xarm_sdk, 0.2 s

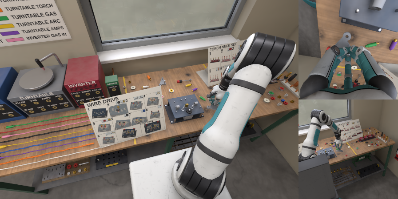R 449 -374 950, 0 0 -100, 75 -66 0, 3, tips 0 -10 146, 9 -3 147, 6 8 147, -6 7 147, -9 -3 147. Base. Camera 15 167 1702, 59 -14 -80, -23 -97 0
arm.set_servo_cartesian([449.0, -374.2, 949.9, -179.9, -0.2, 49.0])
arm.set_gripper_position(15)
arm.move_thumb(0.0, -9.7, 146.4)
arm.move_index(9.2, -3.1, 146.7)
arm.move_middle(5.7, 7.5, 146.6)
arm.move_ring(-5.8, 7.0, 146.6)
arm.move_little(-9.1, -3.3, 146.9)
base.move(0.0, 0.0, 0.0)

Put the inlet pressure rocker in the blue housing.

arm.set_servo_cartesian([450.2, -369.9, 966.8, -179.8, -0.2, 40.0])
arm.set_gripper_position(173)
arm.move_thumb(-1.0, 17.4, 125.4)
arm.move_index(-25.7, 7.1, 115.7)
arm.move_middle(-14.8, -22.8, 115.6)
arm.move_ring(17.2, -22.9, 113.7)
arm.move_little(19.9, 4.7, 123.9)
base.move(0.0, -0.1, 0.0)
